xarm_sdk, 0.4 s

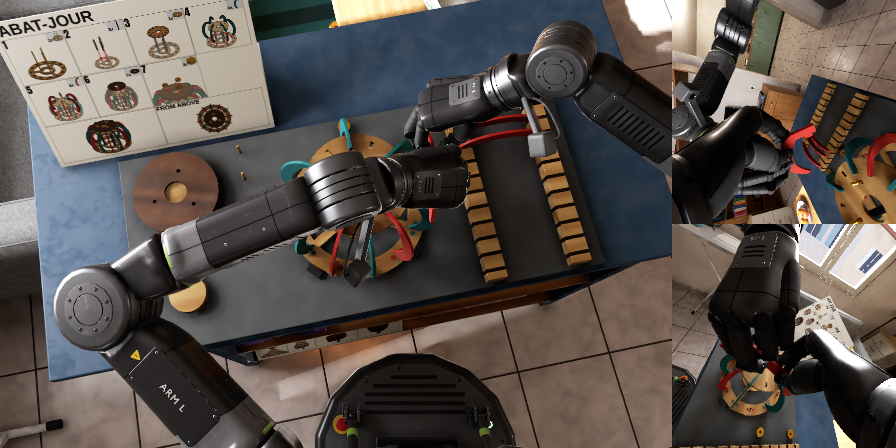R 476 62 329, -16 10 -98, 8 99 9, 0, tips 15 38 125, 24 53 126, 6 54 125, -10 43 56, -22 42 51. L 429 64 346, 51 -11 -85, 10 99 -7, 1, tips 15 -39 124, 24 -55 125, 6 -55 126, -10 -40 64, -21 -39 58. Base. Camera 138 190 1165, 27 1 -96, 0 -100 -1
right.set_servo_cartesian([476.3, 62.3, 329.3, 174.8, -9.6, 176.3])
right.set_gripper_position(4)
right.move_thumb(14.6, 38.4, 124.9)
right.move_index(24.1, 53.5, 125.5)
right.move_middle(5.6, 54.3, 124.9)
right.move_ring(-9.8, 42.8, 55.8)
right.move_little(-21.9, 42.0, 50.8)
left.set_servo_cartesian([429.3, 63.7, 346.0, -175.3, 31.0, 176.4])
left.set_gripper_position(6)
left.move_thumb(15.2, -39.0, 124.5)
left.move_index(23.8, -54.8, 125.4)
left.move_middle(6.2, -54.6, 125.7)
left.move_ring(-9.7, -40.3, 64.4)
left.move_little(-21.3, -39.3, 58.0)
base.move(0.0, 0.0, 0.0)

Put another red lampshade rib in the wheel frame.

right.set_servo_cartesian([476.2, 62.3, 329.4, 174.8, -9.6, 176.3])
right.set_gripper_position(43)
right.move_thumb(14.3, 35.8, 125.2)
right.move_index(24.4, 56.7, 126.0)
right.move_middle(5.7, 55.8, 125.2)
right.move_ring(-10.7, 42.6, 55.8)
right.move_little(-21.6, 42.0, 50.9)
left.set_servo_cartesian([429.3, 63.6, 345.9, -175.3, 30.9, 176.4])
left.set_gripper_position(0)
left.move_thumb(17.1, -57.0, 117.5)
left.move_index(21.9, -47.5, 122.6)
left.move_middle(5.9, -46.2, 121.3)
left.move_ring(-9.7, -40.2, 60.6)
left.move_little(-20.6, -39.1, 54.2)
base.move(0.1, 0.0, 0.0)
